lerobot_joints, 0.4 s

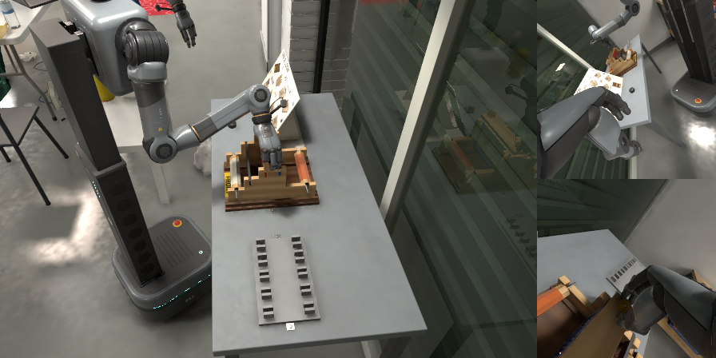R joints -15 10 7 118 -25 -111 94, 317 -465 210, 0 0 -100, -36 -93 -1, 27, tips 16 26 123, 26 69 124, 6 69 124, -13 40 62. L joints 34 73 -40 73 122 -83 -104, 516 417 247, 8 -9 -99, 16 98 -7, 52, tips 17 -12 124, 27 -81 125, 6 -81 125, -13 -40 66. Torso joints 850. Base. Camera -321 -1236 1105, 45 56 -70, 78 -63 0
{"right_j1.pos": -15.3, "right_j2.pos": 10.2, "right_j3.pos": 6.8, "right_j4.pos": 118.3, "right_j5.pos": -25.5, "right_j6.pos": -110.6, "right_j7.pos": 93.7, "right_grip.pos": 28, "right_thumb_x.pos": 16.4, "right_thumb_y.pos": 25.6, "right_thumb_z.pos": 122.9, "right_index_x.pos": 25.6, "right_index_y.pos": 69.5, "right_index_z.pos": 124.3, "right_middle_x.pos": 5.6, "right_middle_y.pos": 68.8, "right_middle_z.pos": 124.4, "right_ring_x.pos": -13.2, "right_ring_y.pos": 40.4, "right_ring_z.pos": 62.0, "left_j1.pos": 34.2, "left_j2.pos": 72.7, "left_j3.pos": -39.6, "left_j4.pos": 73.2, "left_j5.pos": 122.4, "left_j6.pos": -82.6, "left_j7.pos": -103.5, "left_grip.pos": 54, "left_thumb_x.pos": 16.8, "left_thumb_y.pos": -12.5, "left_thumb_z.pos": 123.7, "left_index_x.pos": 26.7, "left_index_y.pos": -81.2, "left_index_z.pos": 124.7, "left_middle_x.pos": 5.6, "left_middle_y.pos": -80.9, "left_middle_z.pos": 124.7, "left_ring_x.pos": -13.1, "left_ring_y.pos": -40.2, "left_ring_z.pos": 66.2, "t1.pos": 849.8, "forward.pos": 0.0, "left.pos": 0.0, "turn_left.pos": 0.0}

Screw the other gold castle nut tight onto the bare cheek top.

{"right_j1.pos": -21.1, "right_j2.pos": 13.7, "right_j3.pos": 4.6, "right_j4.pos": 122.5, "right_j5.pos": -22.0, "right_j6.pos": -103.5, "right_j7.pos": 87.5, "right_grip.pos": 36, "right_thumb_x.pos": 16.4, "right_thumb_y.pos": 21.1, "right_thumb_z.pos": 123.9, "right_index_x.pos": 26.3, "right_index_y.pos": 72.9, "right_index_z.pos": 124.3, "right_middle_x.pos": 5.6, "right_middle_y.pos": 72.7, "right_middle_z.pos": 123.7, "right_ring_x.pos": -13.2, "right_ring_y.pos": 40.4, "right_ring_z.pos": 66.0, "left_j1.pos": 34.0, "left_j2.pos": 73.0, "left_j3.pos": -39.5, "left_j4.pos": 73.7, "left_j5.pos": 122.6, "left_j6.pos": -82.3, "left_j7.pos": -103.5, "left_grip.pos": 54, "left_thumb_x.pos": 16.7, "left_thumb_y.pos": -12.6, "left_thumb_z.pos": 123.7, "left_index_x.pos": 26.7, "left_index_y.pos": -81.4, "left_index_z.pos": 124.7, "left_middle_x.pos": 5.6, "left_middle_y.pos": -80.8, "left_middle_z.pos": 124.7, "left_ring_x.pos": -13.4, "left_ring_y.pos": -40.2, "left_ring_z.pos": 65.6, "t1.pos": 850.4, "forward.pos": 0.2, "left.pos": 0.0, "turn_left.pos": 0.0}
